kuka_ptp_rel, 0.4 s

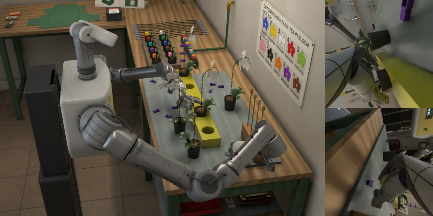R joints 52 28 -33 74 107 -97 -136, 638 -48 42, 14 69 -71, -98 21 0, 15, tips 16 29 122, 18 72 123, 7 47 81, -11 43 72. L joints 0 55 -1 125 107 -54 -123, 534 266 85, 79 -45 -42, 50 87 1, 56, tips 11 -2 134, 16 -100 136, 7 -47 80, -11 -44 71. Torso joints 697. Base. Camera 125 -1339 1163, 12 83 -54, 99 -16 -2

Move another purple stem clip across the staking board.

R: PTP_REL {A1 0.11, A2 -0.12, A3 -0.02, A4 -0.48, A5 -0.02, A6 -0.09, A7 -0.27}
L: PTP_REL {A1 -3.89, A2 1.95, A3 3.49, A4 2.05, A5 2.91, A6 0.00, A7 -1.13}
L: GRIP(55.5)
